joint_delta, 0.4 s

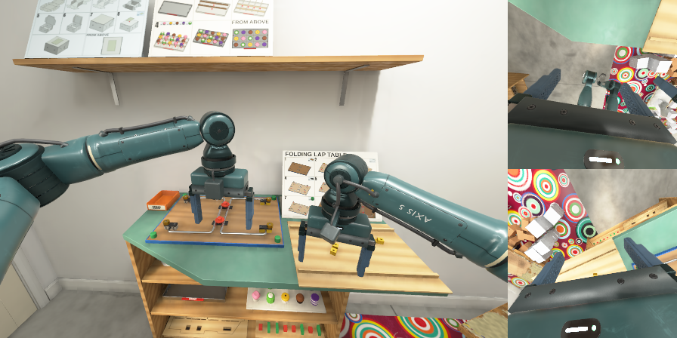R joints 86 14 -74 84 -95 105 -111, 480 -23 162, 0 0 -100, 0 100 0, 110. L joints 111 47 -93 100 106 -100 -118, 450 216 235, 0 -1 -100, 14 -99 1, 110. Torso joints 333. Base. Head 19 21. Camera 117 29 501, 89 30 -35, 32 -95 0

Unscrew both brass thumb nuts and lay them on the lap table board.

R500500500501500500501500 L500500500501500500501500 B556551535
